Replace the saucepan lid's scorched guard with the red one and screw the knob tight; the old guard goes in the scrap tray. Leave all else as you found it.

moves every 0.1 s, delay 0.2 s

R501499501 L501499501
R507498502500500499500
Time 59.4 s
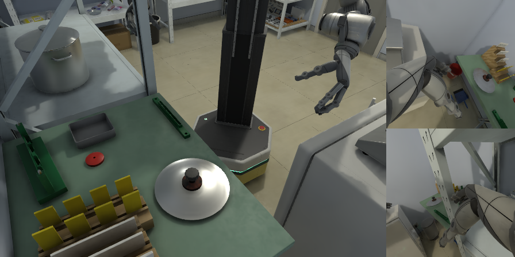C542 R460603518562558447450477416104t509490633i525612635m507613635r489613631e446560649 L586612415419558494472470591104t509510633i525388635m507387635r489387631e660595520

R515497504500499496500
R527496507499498493500
R539495509499497490500
R545494510499497489500
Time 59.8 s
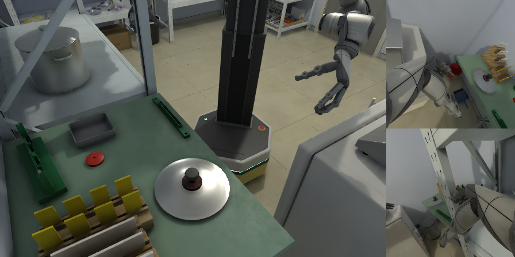C542 R466602520566554448450480416104t509490633i524613635m507613635r489613631e448560651 L586612416419558494472470591104t509510633i525388635m507387635r489387631e660595520

R547492511498497488500
R547489511498497487500
R546486511498498486500
R545483511498498486500
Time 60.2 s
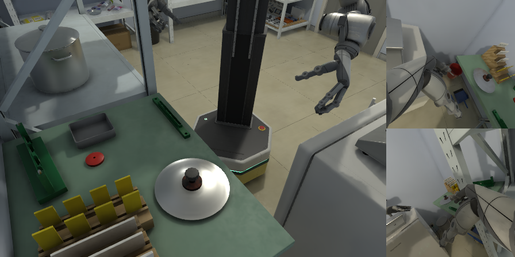C542 R486599523576541449450486414104t509490633i525613635m507613635r489613631e456564654 L586612416419558494472470591104t509510633i525388635m507387635r489387631e660595520

R543480511497497486500
R541478510497498486500
R538477509497498487500
R531480507498498489500
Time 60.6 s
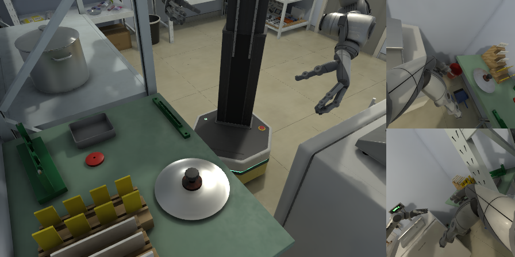C542 R505590527584522450450494414104t509490633i525613635m507613635r489613631e466567659 L586612416419558494472470591104t509510633i525388635m507387635r489387631e660595520

R522486506498499492500
R513492504499499495500
hold
hold
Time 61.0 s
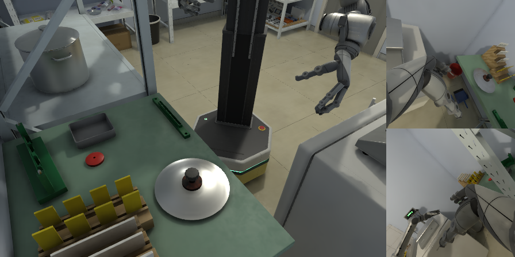C542 R515583530587510451451498413104t509490633i525613635m507613635r489613631e472569660 L586613415419558494472470591104t509510633i525388635m507387635r489387631e660595520

hold
R500499501
B501501499
B505504494
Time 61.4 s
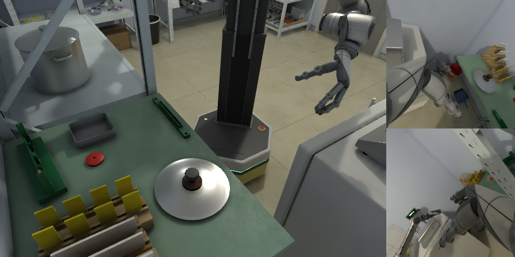C542 R515583529587510451451498413104t509490633i525613635m507613635r489613631e471569660 L586612415419558494472470591104t509510633i525388635m507387635r489387631e660595520

B512509484
B522516472
B531522461
B538527452
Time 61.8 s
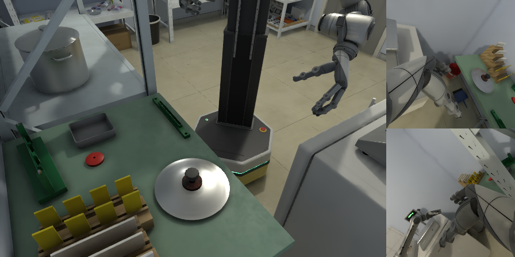C542 R514583528584510447447497415104t509490633i525613635m507613635r489613631e477569659 L580612410418558497476470592104t509510633i525388635m507387635r489387631e659595510

B544531445
B550535439
B554537433
B556537430
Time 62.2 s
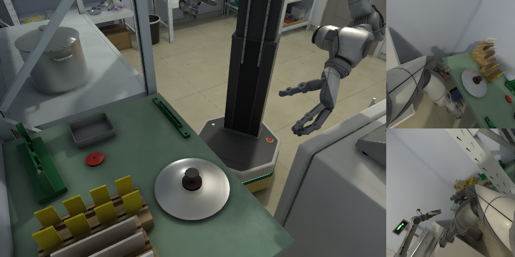C542 R513583514575510435435498424104t509490633i525613635m507613635r489613631e496569650 L559612388419558510491470595104t509510633i525388635m507387635r489387631e653595475

B556538429
B556538430
B554537433
B550534438
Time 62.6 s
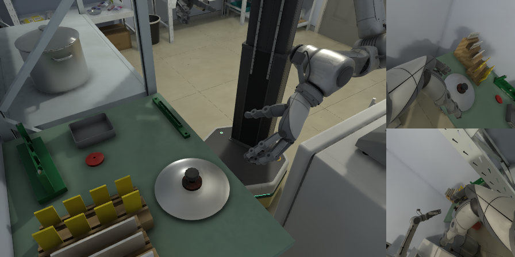C542 R506583497558511419419498442104t509490633i525613635m507613635r489613631e519569636 L522613363424558529513470594104t509510633i525388635m507387635r489387631e636595431

B545531444
L500498503 B538527452
B530522461
B522516471
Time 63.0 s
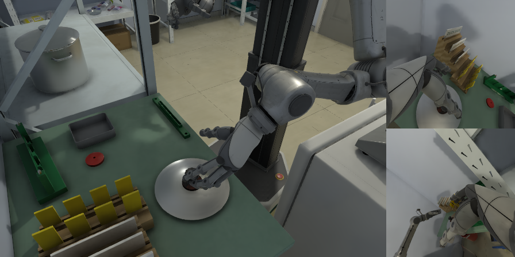C542 R500583487546511412411498454104t509490633i525613635m507613635r489613631e535568621 L496613352429558540526470591104t509510633i525388635m507387635r489387631e616595399

B514510482
hold
hold
hold
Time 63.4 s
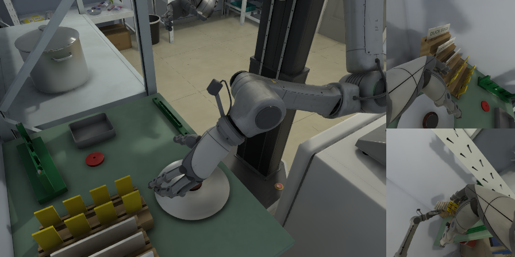C542 R497583483540511409409498459104t509490633i525613635m507613635r489613631e541568615 L485613350431558544532470590104t509510633i525388635m507387635r489387631e607595389

hold
hold
hold
hold
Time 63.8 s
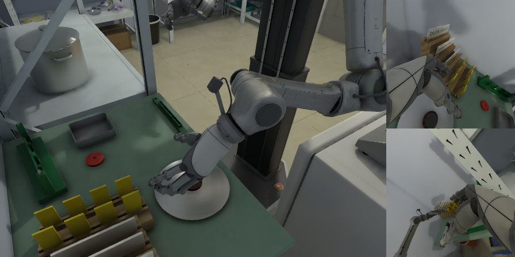C542 R497583484540510409409498459104t509490633i525613635m507613635r489613631e540569615 L486612351431558544532470590104t509510633i525388635m507387635r489387631e607595389

hold
hold
hold
hold
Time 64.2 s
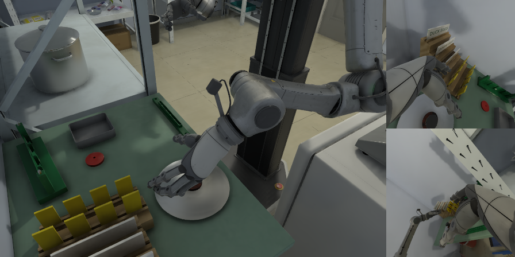C542 R497583484540510409409498459104t509490633i525613635m507613635r489613631e540569615 L486612350431558544532470590104t509510633i525388635m507387635r489387631e607595389

hold
Lr499511501
Lr499545493
Li501500500r500563468
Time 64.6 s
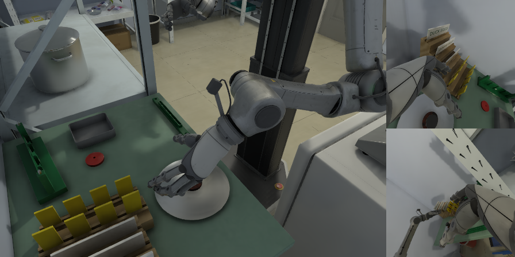C542 R497583484540510409409498459104t509490633i525613635m507613635r489613631e540569615 L486613350431558544532470590104t509510633i525388635m507387635r488390632e607595389

Lr501551444
Lr502522452
hold
Lr500499492
